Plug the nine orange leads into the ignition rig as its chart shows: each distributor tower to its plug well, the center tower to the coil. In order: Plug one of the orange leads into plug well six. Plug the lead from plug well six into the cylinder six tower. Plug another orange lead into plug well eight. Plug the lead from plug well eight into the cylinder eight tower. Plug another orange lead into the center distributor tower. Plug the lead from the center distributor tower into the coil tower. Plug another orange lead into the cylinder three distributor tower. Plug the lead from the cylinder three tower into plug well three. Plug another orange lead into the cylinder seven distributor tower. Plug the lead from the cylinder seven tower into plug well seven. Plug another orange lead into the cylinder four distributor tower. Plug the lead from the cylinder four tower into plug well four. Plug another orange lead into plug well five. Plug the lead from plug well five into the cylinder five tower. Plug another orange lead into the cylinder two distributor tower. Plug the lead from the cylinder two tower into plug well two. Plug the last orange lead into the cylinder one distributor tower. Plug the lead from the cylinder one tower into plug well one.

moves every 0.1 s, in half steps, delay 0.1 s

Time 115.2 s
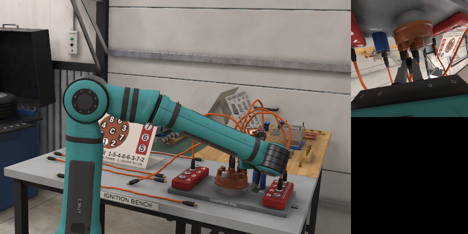C511 R561602588482534592402500480013

R496498501
hold
hold
R496502499
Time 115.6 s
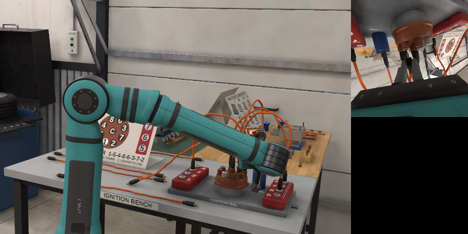C511 R561602588482534592402500480013

R496508499
R496514499
R498520500
R498524500
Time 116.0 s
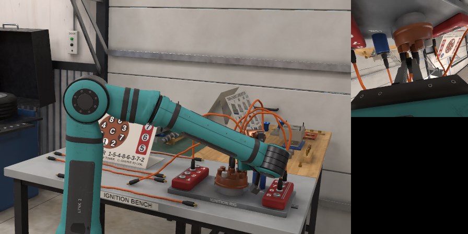C511 R561604588482534592402500480013

R498526500
R498526500
R498524500
R498522500
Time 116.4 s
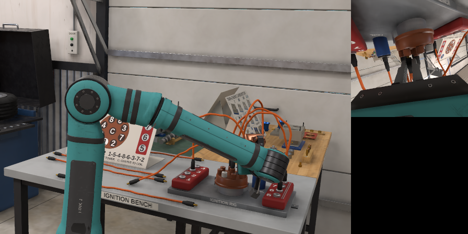C511 R561608588482533593402501480013

hold
hold
hold
hold
